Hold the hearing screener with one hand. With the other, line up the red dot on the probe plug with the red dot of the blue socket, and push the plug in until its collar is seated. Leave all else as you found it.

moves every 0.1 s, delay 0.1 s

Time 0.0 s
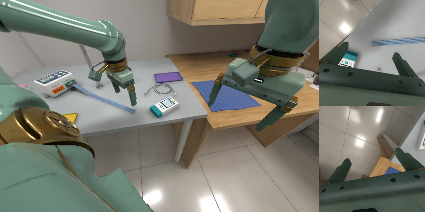C544 R548555297500600500428500570110e586503235 L465575340501600500429500570110e401498311

hold
L506501501
L515503503500501500500
R500500499 L524506506501502499500
R500499499 L532507509502504499500
L540508510502505499500
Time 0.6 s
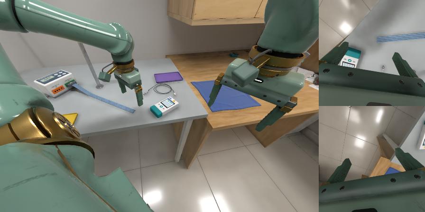C544 R548556297500600499428500570110e586503235 L473577342501600501430500572110e406499316

L546510512502506498500
L546512512502506497500
L543512510502505497500
L537512508502505497500
L530513507502504498500
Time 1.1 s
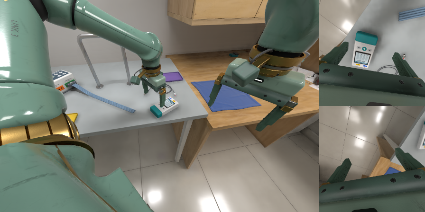C544 R548555297500600499428500570110e585503235 L498584348504600503438500579110e432497331

L523512506501502498500
L517509504
L510505503501501499500
L504502501
hold
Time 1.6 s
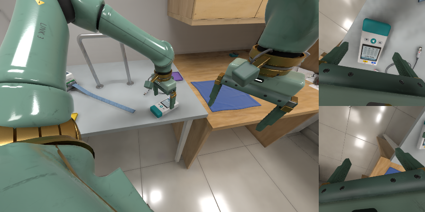C544 R548555297500600499428500569110e585503235 L506589350505600504440500580110e441498334

hold
hold
hold
L499498499
hold
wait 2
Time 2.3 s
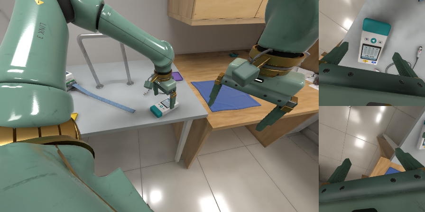C544 R548555297500600499428500569110e586503235 L506588350505600504440500580110e441498334

L500506500500500500490
L500513501
L500519501500499499500
L500521501
L500520500
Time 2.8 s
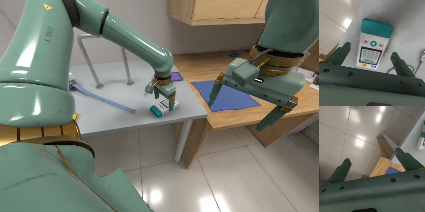C544 R548555297500600499428500569110e585503235 L506595350506600504439500580100e443500335

L500517500
L500513500
L499509500
L499504499
L500501499
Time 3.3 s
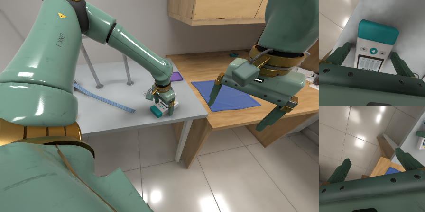C544 R548555297500600499428500569110e586503235 L506603350506600504439500580100e446504338

hold
L500499500500500500460
L500499500500500500460
L500499499500500500460
L500499499500500500490
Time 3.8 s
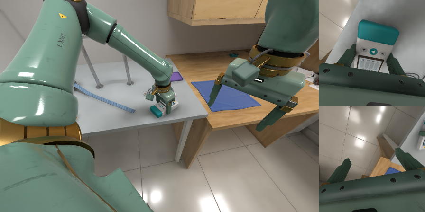C544 R548555297500600499428500570110e586503235 L506603350506600504439500579070e446504338

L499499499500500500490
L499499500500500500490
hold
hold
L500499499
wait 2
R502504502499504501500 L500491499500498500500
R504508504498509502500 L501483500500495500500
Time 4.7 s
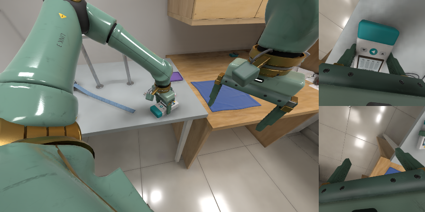C544 R548556297500600499429500570110e586503235 L506603350506600504439500579070e446504338

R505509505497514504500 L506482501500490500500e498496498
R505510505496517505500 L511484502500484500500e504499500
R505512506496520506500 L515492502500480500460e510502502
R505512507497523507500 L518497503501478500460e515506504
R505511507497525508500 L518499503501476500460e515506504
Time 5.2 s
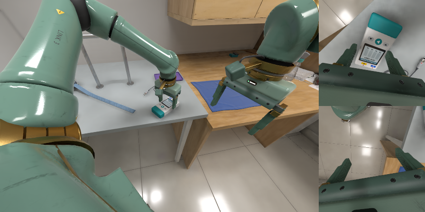C544 R551562301490599494454500589110e587509238 L512595351504600505420500559064e447503337

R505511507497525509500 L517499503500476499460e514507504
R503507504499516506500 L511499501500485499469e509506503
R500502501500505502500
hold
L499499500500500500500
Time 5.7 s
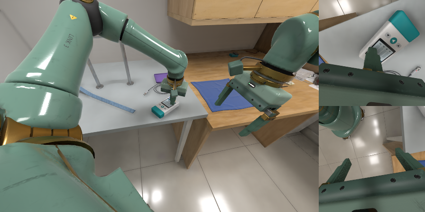C544 R552566303478597496482500598110e590516238 L518596352503600507406500535000e453506339

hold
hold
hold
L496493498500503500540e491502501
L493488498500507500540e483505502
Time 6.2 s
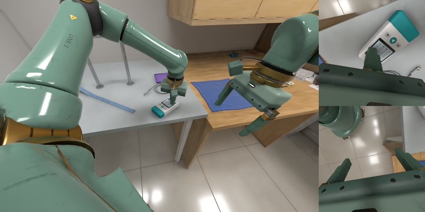C544 R552566303478597496481500598110e590516238 L517595352502600506407500536000e453506339

L490490497500512500540e481507502
L489494497500516500540
L489496497500518500540
L489497497500518500540
L490498497500515501530
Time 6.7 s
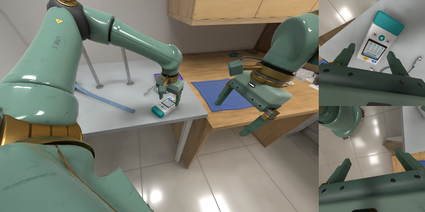C544 R552566303478597496481500598110e590516238 L512591351505600506420500560094e444509339

L491498497500512501500
L492499497500510500500
L493499498500507500500
hold
hold
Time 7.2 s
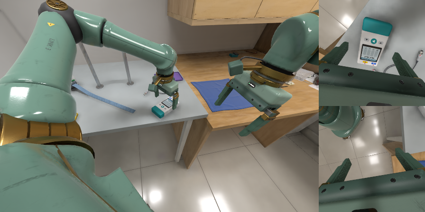C544 R552566303478597496481500598110e591516238 L508590350505600505433500574110e437511339

hold
hold
L499508500499500500490
L499517500
L499521500
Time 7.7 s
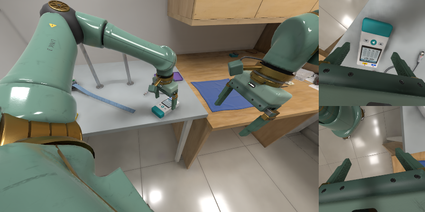C544 R552566303478597496481500598110e590516238 L508593350505600504433500574100e438511339

L499521499
L499518499
L499512500
L500506500
hold
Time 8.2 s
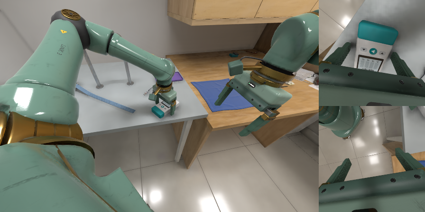C544 R552566303478597496481500598110e590516238 L507603350505600504433500574100e440515341

hold
L500499499500500500460
L500499499500500500460
L500499500500500500460
L499499500500500500490
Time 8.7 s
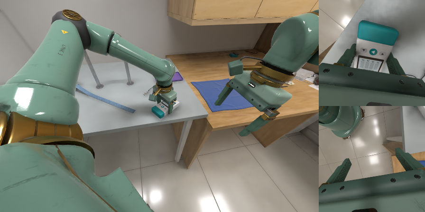C544 R552566303478597496481500598110e590516238 L507603350505600504433500574070e440515341

L499499499500500500490
L500499499500500500490
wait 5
R499503503500504501500 L500490500500498500500
R499506507500508503500 L501482500500494500500
R499507509500511504500 L506481501500488500500
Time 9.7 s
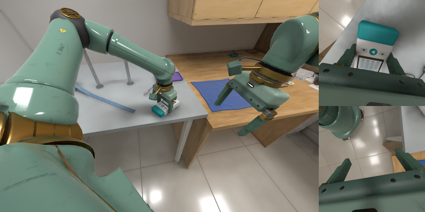C544 R552567305476597497487500599110e591518238 L508599350505600504430500571070e440513340

R499508511500514505500 L513485502500482500500
R499509512500518507500 L518491503501478500500
R499509513501520508500 L519495504501476499500
R499509513502522508500 L519497504501475499500e522497500
R499509513502522507500 L519498503501475499500e521504502
